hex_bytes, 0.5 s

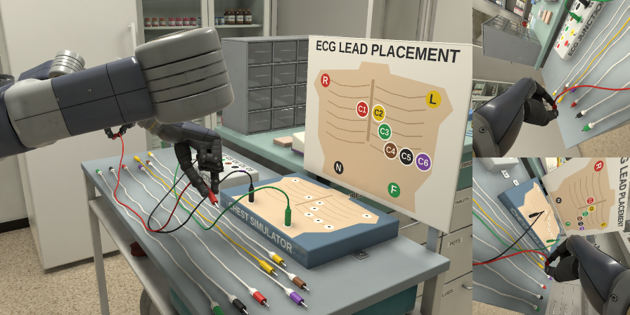R -53 295 728, 26 88 -39, 87 -4 49, 0, tips 14 38 125, 17 58 127, 7 45 63, -10 42 56, -22 42 51. L -333 304 1152, -22 89 41, -87 2 -50, 1, tips 14 -36 125, 16 -59 125, 7 -44 66, -10 -42 59, -22 -40 54. Base. Camera 422, 0 31 95, 100 1 0

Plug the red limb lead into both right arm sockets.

9EECB456982EC94816FFF8008008008008008008008008008008008008008008009394D153E7D8C92850FFF7F77F67F380080080080080580D80080080080080280D800800800
